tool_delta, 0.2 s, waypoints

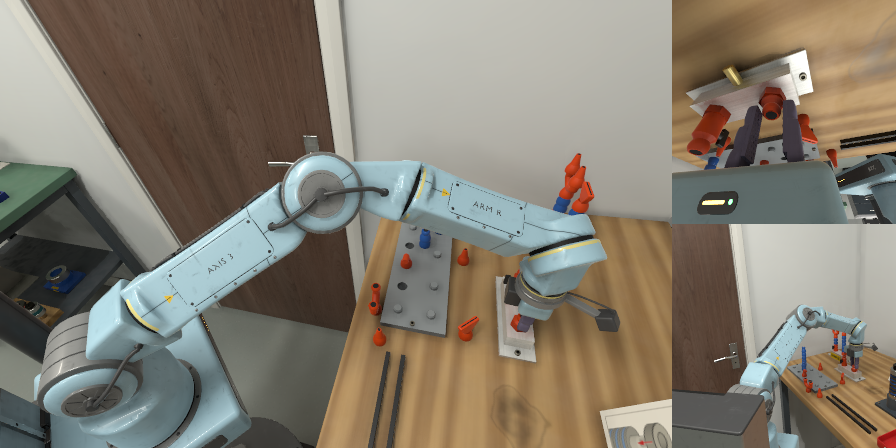R 259 565 308, 0 100 -1, -38 -1 -92, 26. Camera 633, -8 69 72, 99 12 0

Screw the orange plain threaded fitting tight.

R501496501500500485474
